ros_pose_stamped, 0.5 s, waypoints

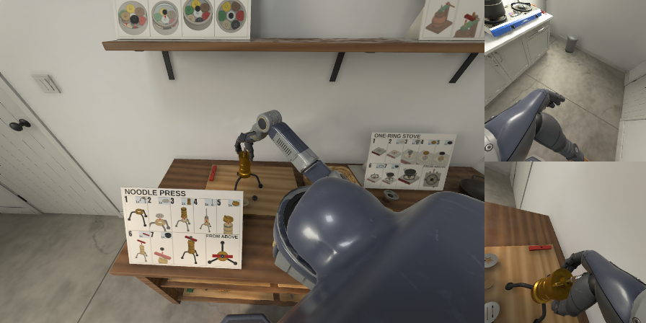R 491 -505 225, -1 -1 -100, 99 -11 -1, 64, tips 14 7 124, 24 86 126, 6 86 126, -10 41 60, -22 39 54. L 366 458 433, 61 -37 -70, -10 -91 40, 96, tips 15 12 123, 21 -106 124, 4 -106 125, -13 -107 122, -28 -104 102. Base. Head -47 40. Camera 90 -62 689, 52 -56 -64, -73 -69 0
right_pose: {position: {x: 0.4911, y: -0.5055, z: 0.2255}, orientation: {x: 0.744, y: 0.668, z: -0.009, w: 0.002}}
right_gripper: {position: 0.0640}
right_thumb: {thumb_x: 0.0143, thumb_y: 0.0068, thumb_z: 0.1245}
right_index: {index_x: 0.0240, index_y: 0.0857, index_z: 0.1257}
right_middle: {middle_x: 0.0058, middle_y: 0.0858, middle_z: 0.1258}
right_ring: {ring_x: -0.0099, ring_y: 0.0405, ring_z: 0.0600}
right_little: {little_x: -0.0216, little_y: 0.0395, little_z: 0.0544}
left_pose: {position: {x: 0.3656, y: 0.4579, z: 0.4333}, orientation: {x: 0.922, y: 0.019, z: 0.326, w: 0.209}}
left_gripper: {position: 0.0960}
left_thumb: {thumb_x: 0.0150, thumb_y: 0.0120, thumb_z: 0.1231}
left_index: {index_x: 0.0211, index_y: -0.1056, index_z: 0.1242}
left_middle: {middle_x: 0.0040, middle_y: -0.1062, middle_z: 0.1253}
left_ring: {ring_x: -0.0126, ring_y: -0.1069, ring_z: 0.1215}
left_little: {little_x: -0.0282, little_y: -0.1044, little_z: 0.1022}
base: {forward: 0.0000, left: 0.0000, turn_left: 0.000}
head: {pan: -0.814, tilt: 0.700}

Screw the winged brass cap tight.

right_pose: {position: {x: 0.4915, y: -0.5060, z: 0.2257}, orientation: {x: 0.354, y: 0.935, z: -0.003, w: 0.002}}
right_gripper: {position: 0.0628}
right_thumb: {thumb_x: 0.0147, thumb_y: 0.0073, thumb_z: 0.1245}
right_index: {index_x: 0.0234, index_y: 0.0857, index_z: 0.1257}
right_middle: {middle_x: 0.0058, middle_y: 0.0857, middle_z: 0.1258}
right_ring: {ring_x: -0.0098, ring_y: 0.0403, ring_z: 0.0659}
right_little: {little_x: -0.0214, little_y: 0.0394, little_z: 0.0587}
head: {pan: -0.813, tilt: 0.700}
